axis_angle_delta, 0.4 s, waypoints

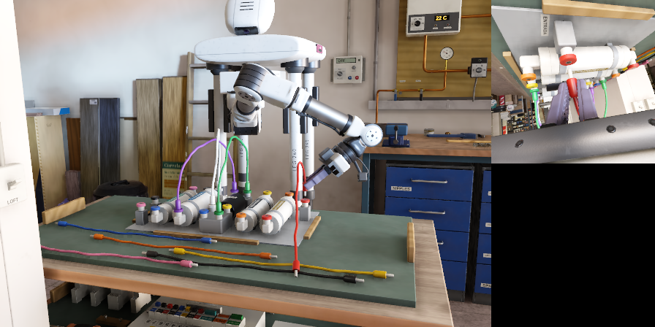R 529 283 126, 31 -72 -62, 92 39 1, 13. Base. Camera 1785 527 429, -93 -32 -18, -32 95 -2

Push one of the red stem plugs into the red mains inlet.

position: 0.0 0.0 -0.8; rotation: 0.91 -0.41 0.02 0.3; gripper: 0.0
